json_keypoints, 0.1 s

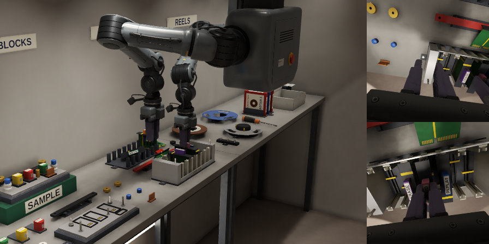R 309 2 967, 0 1 -100, -1 -100 -1, 11. L 359 161 1032, 0 1 -100, 1 -100 -1, 24. Base. Camera -682 1680 1626, 49 -82 -28, -86 -52 1
{"right": {"points": [308.9, 0.8, 1087.2, 309.0, 17.5, 967.4, 308.7, -13.7, 967.0]}, "left": {"points": [358.8, 160.5, 1152.0, 358.9, 139.1, 1031.9, 358.7, 183.1, 1032.1]}, "base": [0.0, 0.0, 0.000]}

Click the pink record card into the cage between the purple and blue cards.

{"right": {"points": [308.7, 0.8, 1068.2, 309.0, 12.0, 948.3, 308.8, -8.1, 948.1]}, "left": {"points": [358.9, 160.4, 1152.1, 359.1, 139.0, 1032.0, 358.8, 183.0, 1032.2]}, "base": [-0.1, 0.0, 0.000]}
